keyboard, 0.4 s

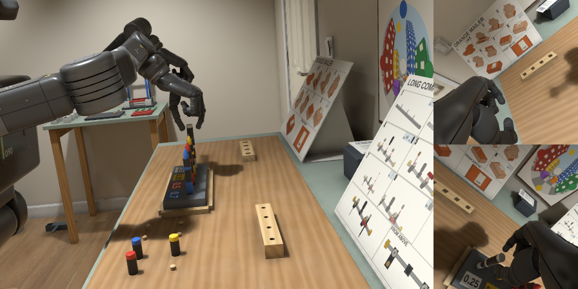R -88 212 1087, 1 100 0, 100 -1 0, 14, tips 16 26 125, 15 67 125, 6 44 72, -10 42 64, -22 40 58. L -142 157 1414, 0 100 0, -100 0 0, 15, tips 17 -26 107, 17 -68 108, 6 -43 74, -9 -40 66, -21 -39 59. Base. Camera 371, -2 24 97, 100 10 0

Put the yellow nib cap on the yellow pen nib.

R> a4 r10 s78 x1 middle 0 -1 1 ring 0 -1 1 little 0 -1 1 L> x1
